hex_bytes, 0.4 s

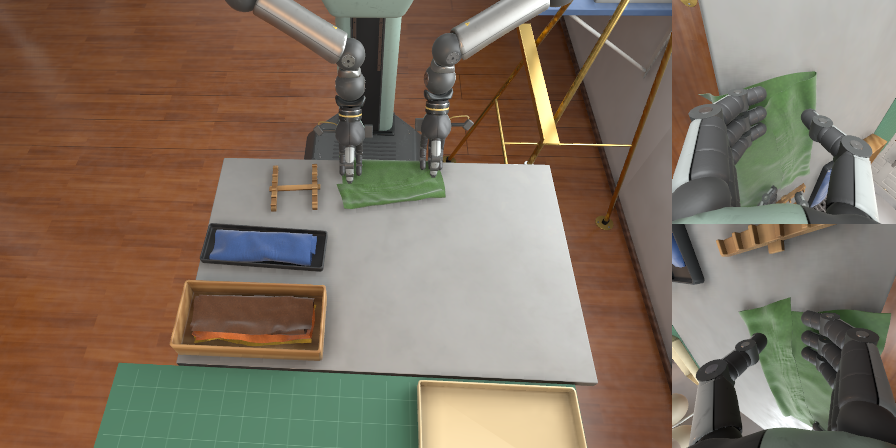R 1 1052 841, -2 86 -51, 4 51 86, 38, tips 0 -28 145, 23 27 147, 0 27 147, -23 27 147. L 223 1051 853, -2 85 -53, -5 -53 -85, 38, tips 0 28 145, 23 -27 147, 0 -27 147, -23 -27 147. Base. Camera 1870, -3 84 54, 100 4 0

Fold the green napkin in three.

7F281680B7D581080AA8C8007EB80080080F8008008168008008158007EE7EC80B8468127F1A888008158008007F18008007E78018007E6801800800800
